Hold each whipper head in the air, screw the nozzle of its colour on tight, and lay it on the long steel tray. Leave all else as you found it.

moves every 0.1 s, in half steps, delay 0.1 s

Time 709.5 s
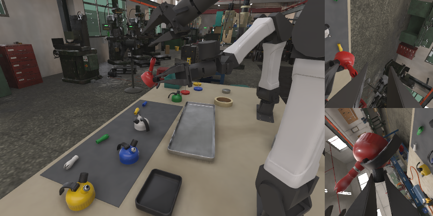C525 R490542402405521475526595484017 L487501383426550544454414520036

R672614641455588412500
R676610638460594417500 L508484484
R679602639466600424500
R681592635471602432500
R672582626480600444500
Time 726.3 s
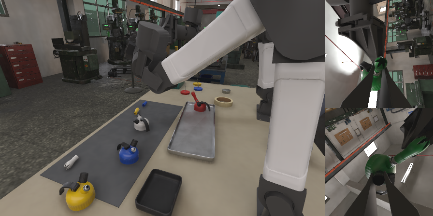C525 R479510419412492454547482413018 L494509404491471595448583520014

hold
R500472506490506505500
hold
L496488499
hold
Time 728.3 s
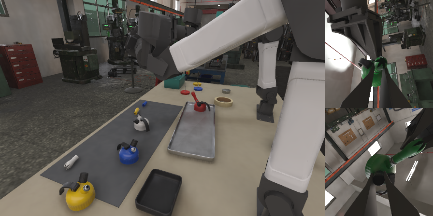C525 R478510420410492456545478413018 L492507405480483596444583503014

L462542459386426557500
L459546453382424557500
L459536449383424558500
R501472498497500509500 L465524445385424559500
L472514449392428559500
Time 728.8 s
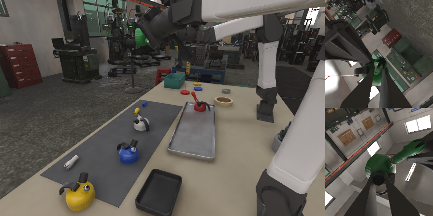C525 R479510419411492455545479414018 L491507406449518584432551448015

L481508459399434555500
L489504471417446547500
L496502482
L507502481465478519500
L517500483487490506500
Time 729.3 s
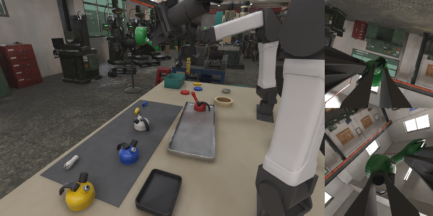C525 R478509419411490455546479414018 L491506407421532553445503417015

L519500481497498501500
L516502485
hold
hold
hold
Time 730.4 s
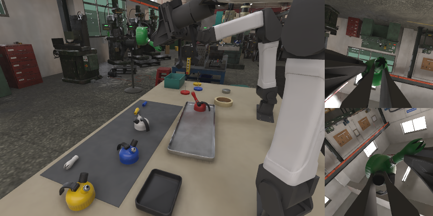C525 R479509418412490453548478415018 L493507405419529552447503415023

R455538512454522492500 L532510493548564462500
R454550511451522489500 L514492497556562456500
R456544505446522491500 L504480499561560448500
R457532506438524495500 L496488505564556434500
R459524508430528500500 L487498508568548416500
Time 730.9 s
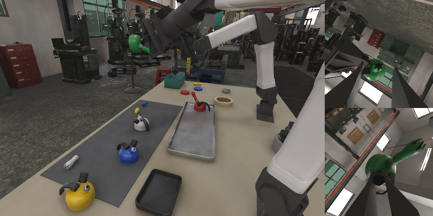C525 R473517420407489465536457417018 L492512399443531576431532435051

R455528512415532501500 L473510505574532390500
R455536518403534503500 L455524507575516370500
R461540520402532505500 L453538513566498364500
R469538521410528508500 L458540517554482373500
R480530520419526511500 L465530519545470387500
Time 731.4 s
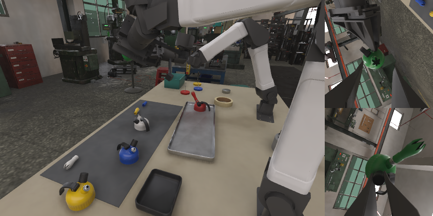C525 R466527421402484487521424438018 L481516397464525590461584461051

R489520519426524516500 L465520519537458397500
R494520521423524519500 L459522526527436395500
R500532523416524521500 L452538532515412388500
R504550523414524520500 L461552543501400390500
R510562520419522518500 L476556555494400398500
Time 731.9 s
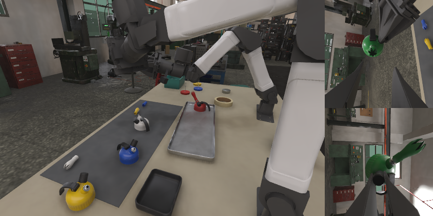C525 R463535423402481506516406469018 L476519401457532585521595475051

R512560515436518513500 L480544561492418423500
R514544509454514511500 L478534560
R513518505473508511500 L471530551496462471500
R510496502485504512500 L467528545500482487500
R508488501 L471528534499492496500
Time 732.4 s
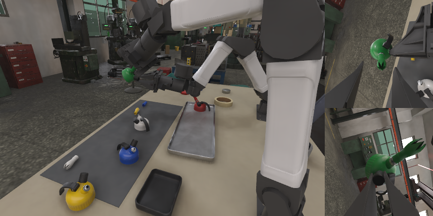C525 R464548425403485520514401495018 L476522414446550568559580488051

R507490498 L474524525
L481510519
R507496498495500507500
hold
hold
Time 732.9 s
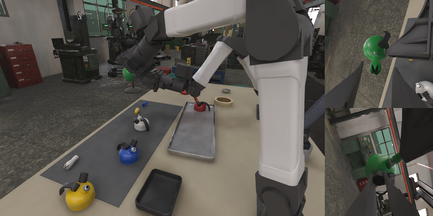C525 R464547425403484520516401496018 L474527416447553566562578487051

L485494518503496503464
R505494498 L484502520495498507500
L488520509470522530500
L495540496439550557500
L498544489411576587500
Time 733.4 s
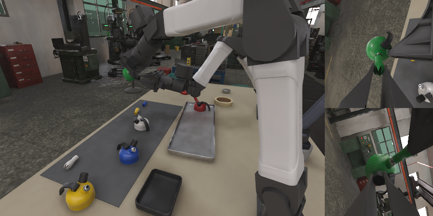C525 R464548425404484521515401496018 L473527417446553566558580484017

L498544489394592606497
L496542488381602619500
L490538488376608625500
L483530488374610631500
L481524489373610633500
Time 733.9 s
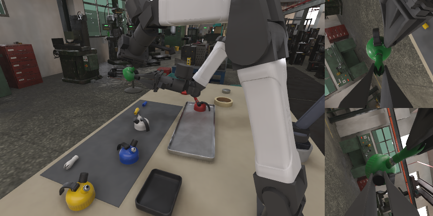C525 R464548426404484522515401496018 L472527418446553565480568429017

L477516492374610637500
L476506496377608641500
L478484496382606645500
L480462497384604650500
L481452500386602650500
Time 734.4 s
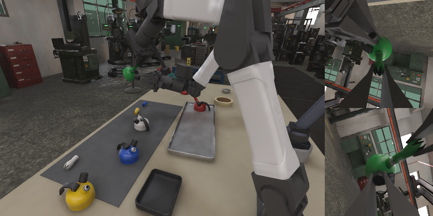C525 R464547425404484522515401497018 L472527418446552566420493440017

L484452503388602651500
L489458500388604651500
L497464497393600644500
L499464497416580616500
L498464499442554583500
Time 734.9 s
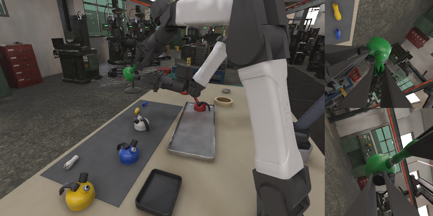C525 R464548426404484522515401497018 L473526418446552566441420514017

hold
hold
L503506503511486481519
L511542504533456438500
L511548506561428403500
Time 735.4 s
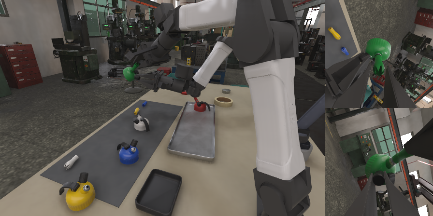C525 R464548426404484522515401497018 L473526419446553566463415538035

L506546506581406381500
L508546507593396366500
L505536504600390359500
L497516509609390358500
L496498518618390362500
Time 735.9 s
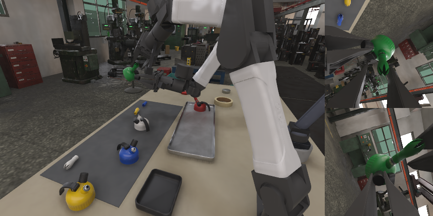C525 R464548426404484522515401497018 L472527420447553566418448475036

L501482515622392363500
L509472510624396362500
L507464509626396363500
L506458506629396361500
L503444503630394364500
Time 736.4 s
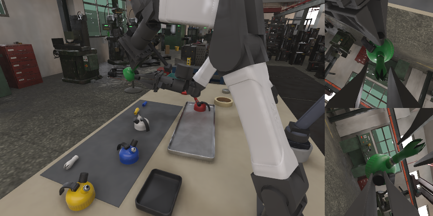C525 R464548426404484522515401497018 L471529420446553565445536425036

L499430502633392367500
L495434496632388371500
L491448488625390377500
L490456488601412403500
L486458491573438433500
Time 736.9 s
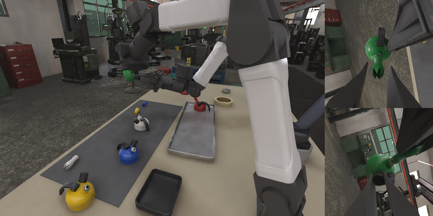C525 R464548426404484522515401497018 L471528418445554564533584458036

hold
hold
L511492498490516516479
L532528499450552544500
L530538494418580575500
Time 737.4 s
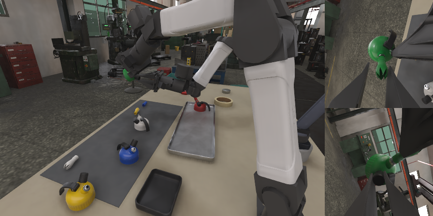C525 R464548426404484522516401497018 L471528419445554564556580481021

L513532492396598599500
L503532492383608613500
L496534492378614620496
L493528491376616625500
L490524492375618629500
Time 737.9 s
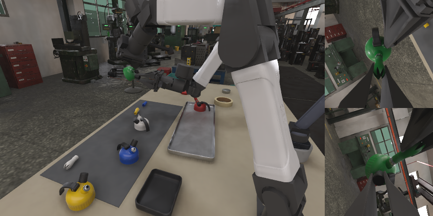C525 R464547425404483522517401497018 L471527419445555563490571430017

L489516496376616632500
L485504501379616635500
L487480502383612641500
L491456501388610647500
L492448504389610647500
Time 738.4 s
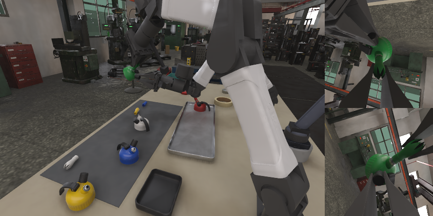C525 R464547425404483522517401497018 L471527420445554564421491439017

L494448504389610647500
L500452500389610647500
L506458500394608640500
L506458500416586614500
hold
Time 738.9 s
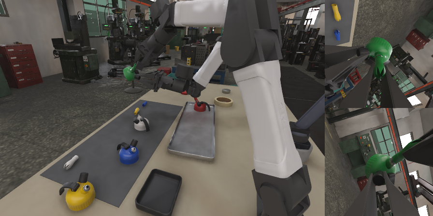C525 R464547425404483522516401497018 L472527420446553565441421515017

hold
hold
L511498493512486483519
L520530486536454443500
L520536486563426408500
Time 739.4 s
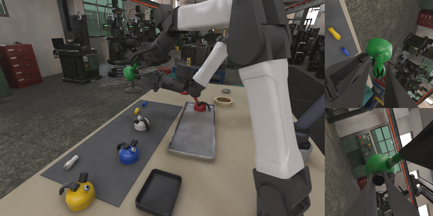C525 R464547426404483522516401498018 L473527421446554565463416539036

L515530493584406386500
L507522505597394373500
L504522512604390365500
L496518516610390361500
L496506522616392361500
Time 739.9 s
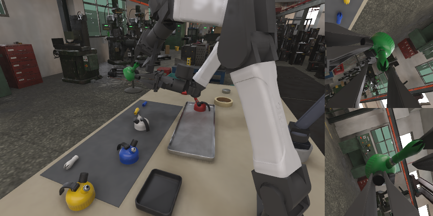C525 R464547426404483522516401498018 L473525420446553566419448475036

L504490518620394362500
L510474514624394364500
L509466512626396363500
L506462506628396363500
L502450501630394364500
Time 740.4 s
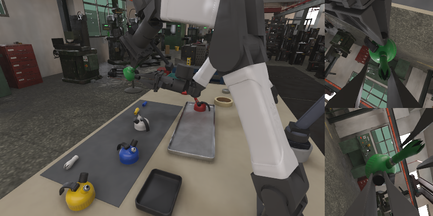C525 R464547426404483522516401498018 L472527421445553565445535424036

L496434501632392369500
L491434495633388372500
L489444490627390378500
L487454489603412403500
L486456493575438434500
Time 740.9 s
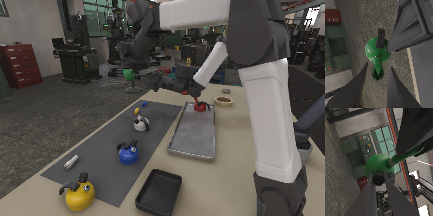C525 R464547426404483522516401498018 L472528419444554563532584456036

L484452496
hold
L494462494516490497479
L504500489480518520500
L514536486443548545500
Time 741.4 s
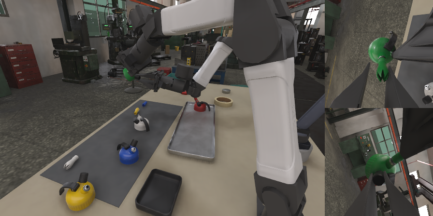C525 R464547426404483522517401498018 L471527419444554563557580482019

L514536490419578577496
L519534494399600597500
L510532495385612612500
L500530489378614620500
L493524489376616625500
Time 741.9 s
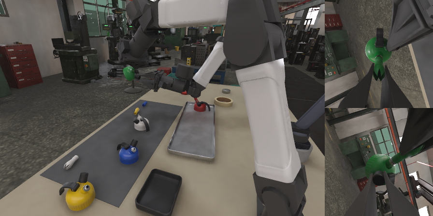C525 R465547425404483521517402498018 L472528419445555563507578438017

L491518490375616629500
L489510494376616632500
L487496500378614637500
L487472500383612641500
L489450500388610647500
